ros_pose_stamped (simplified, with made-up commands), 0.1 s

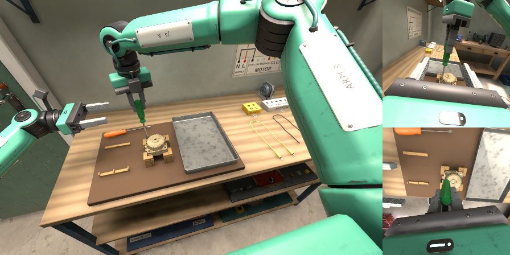R 613 39 267, 1 0 -100, 25 -97 0, 21. L 618 152 258, 0 -100 2, -100 0 0, 75. Base. Camera 136 -20 582, 71 -19 -68, -26 -97 0
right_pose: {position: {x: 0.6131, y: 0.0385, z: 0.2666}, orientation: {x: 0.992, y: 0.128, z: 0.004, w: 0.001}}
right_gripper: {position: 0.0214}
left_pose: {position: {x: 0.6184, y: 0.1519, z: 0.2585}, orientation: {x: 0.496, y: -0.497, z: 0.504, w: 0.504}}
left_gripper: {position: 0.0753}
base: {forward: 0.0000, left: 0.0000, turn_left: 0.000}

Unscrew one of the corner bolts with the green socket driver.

right_pose: {position: {x: 0.6123, y: 0.0392, z: 0.2636}, orientation: {x: 0.928, y: 0.372, z: -0.001, w: -0.001}}
right_gripper: {position: 0.0000}
left_pose: {position: {x: 0.6184, y: 0.1520, z: 0.2585}, orientation: {x: 0.496, y: -0.497, z: 0.504, w: 0.504}}
base: {forward: 0.0000, left: 0.0001, turn_left: 0.000}
